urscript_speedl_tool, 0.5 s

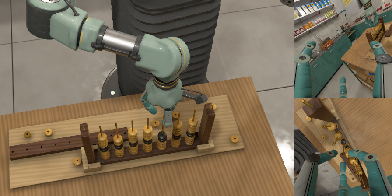R 45 970 562, 0 100 0, -76 0 -65, 33, tips 0 -25 147, 21 12 146, -21 13 147. L 509 873 779, -49 7 -87, -87 4 49, 142, tips 0 82 147, 71 -41 147, -71 -41 147. Camera 2013, 0 85 53, 100 0 0

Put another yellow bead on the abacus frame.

speedl(in_tool([-0.121, -0.072, 0.085, 0.00, 0.00, 0.00]), a=5) # right
rq_move(193) # right
set_thumb([0.000, 0.000, 0.000]) # right
set_index([0.000, 0.000, 0.000]) # right
set_middle([0.000, 0.000, 0.000]) # right
speedl(in_tool([0.000, 0.001, -0.001, 0.00, 0.00, 0.00]), a=5) # left
rq_move(0) # left
set_thumb([0.000, 0.000, 0.000]) # left
set_index([0.000, 0.000, 0.000]) # left
set_middle([0.000, 0.000, 0.000]) # left
